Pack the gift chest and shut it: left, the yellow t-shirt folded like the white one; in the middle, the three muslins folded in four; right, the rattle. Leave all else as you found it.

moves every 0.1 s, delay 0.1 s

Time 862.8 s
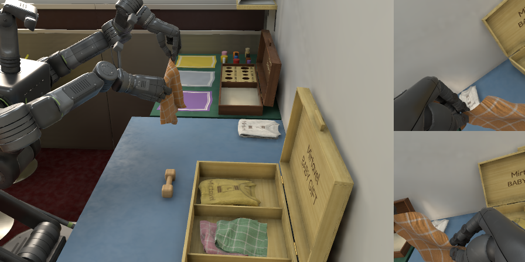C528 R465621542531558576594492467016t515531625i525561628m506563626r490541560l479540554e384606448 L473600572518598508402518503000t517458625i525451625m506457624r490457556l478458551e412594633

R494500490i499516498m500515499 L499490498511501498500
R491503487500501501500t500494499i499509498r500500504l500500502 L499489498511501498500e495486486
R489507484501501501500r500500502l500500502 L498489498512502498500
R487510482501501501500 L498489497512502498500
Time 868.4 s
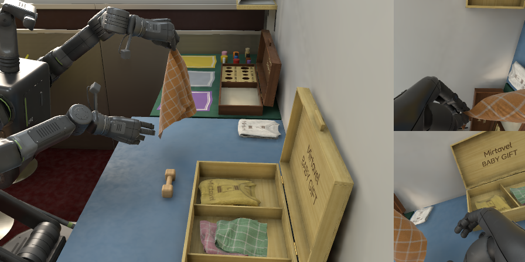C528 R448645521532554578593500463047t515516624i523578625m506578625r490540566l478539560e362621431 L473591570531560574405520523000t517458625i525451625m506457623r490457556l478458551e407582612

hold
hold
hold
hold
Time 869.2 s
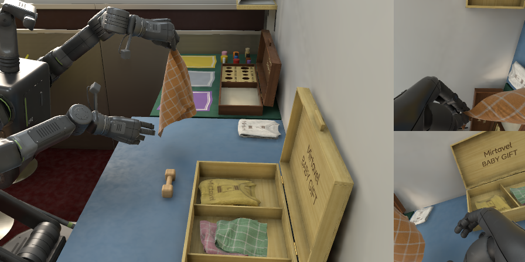C528 R448645521532554578593500463047t515516624i523578625m506578625r490540566l478539560e362621431 L473591570531560574405520523000t517458625i525451625m506457623r490457556l478458551e407582612

hold
hold
hold
hold
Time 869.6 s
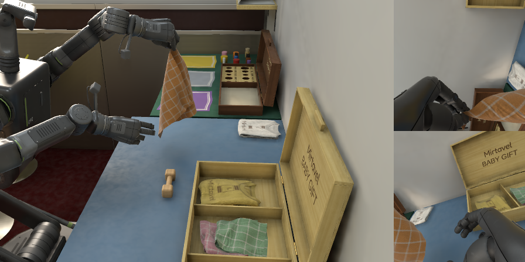C528 R448645521532554578593500463047t515516624i523578625m506578625r490540566l478539560e362621431 L473591570531560574405520523000t517458625i525451625m506457623r490457556l478458551e407582612

hold
hold
hold
hold
R500499501500499500500t500503500i500497500m500498500 L499499502500502500500
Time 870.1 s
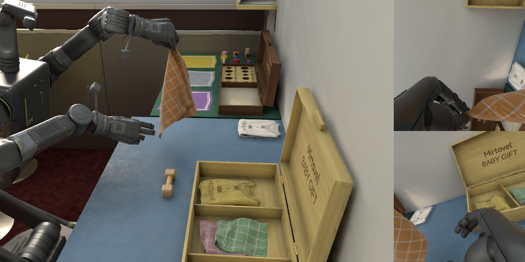C528 R448645521532554578593500463047t515516624i523578625m506578625r490540566l478539560e362621431 L473591570531560574405520523000t517458625i525451625m506457623r490457556l478458551e407582612

R501499502501498500500t500505500i500495500m500495500 L499499503500504500500
R503499503502498499500i500495500 L499499505499506500500
R504500505503497499500t500504500i500495500m500495500 L498499506499508501500
R505500506504495499500t500503500 L497499506499511501500
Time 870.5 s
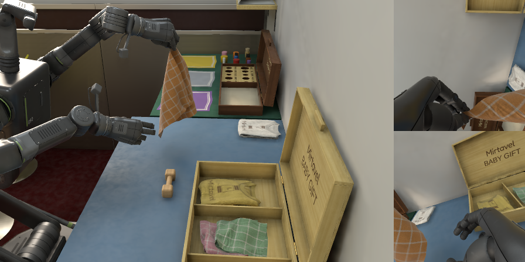C528 R449645522530552580594500465038t515520624i523573625m506573625r490540566l478539560e362622431 L473591570535561571407520529000t517458625i525451625m506457623r490457556l478458551e407582615

R506501506504494499500m500499500 L497499506499513501500e499501525
R507501506504495498500t501512498i500494499m500494499r500500498l501500498 L498499507498513501500e498501526
R507500506505495498500t500501500i500499500m500499500r500499500l501500500 L498499508498513500500
R507499506505494498500t500508498i500496499m500495499r500500499l500500499 L497498507499513500500
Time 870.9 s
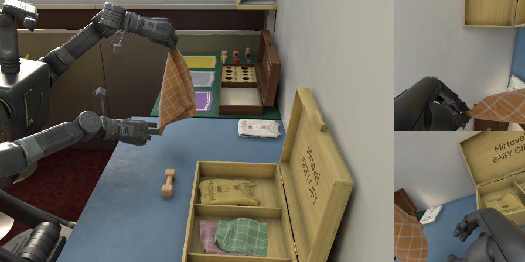C528 R453646525524545586596500474025t516528623i523567625m506568625r490540565l479539559e365623432 L473591573548563561414520548000t517458625i525451625m506457623r490457556l478458551e407583628

R507501506504494499500t499495501i500503501m500502501r500500501l500500501 L497499507499513501500
R507501506504495499500 L498499507499513501500
R507501506505495499500 L498500508499514501500
R506501507505495499500i500501500 L497500508499513501500
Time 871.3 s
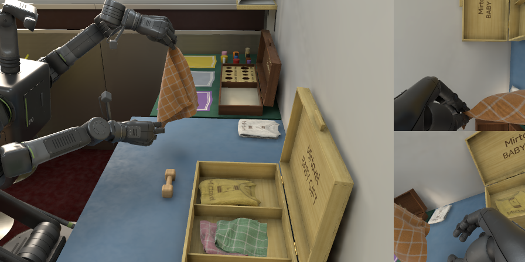C528 R456646527517539590598500482031t515524624i523570626m506570625r490540566l479539560e368623433 L472592575558564550425519563000t517458625i525451625m506457623r490457556l478458551e406586639

R506500507504495499500m500501500 L497499508499513500500
R506500508504494500500e512475510 L498499507499513500500
R507500507504494500500e515467515 L498499507499513500500
R508500507505495499500e516467516 L498499508500514500500
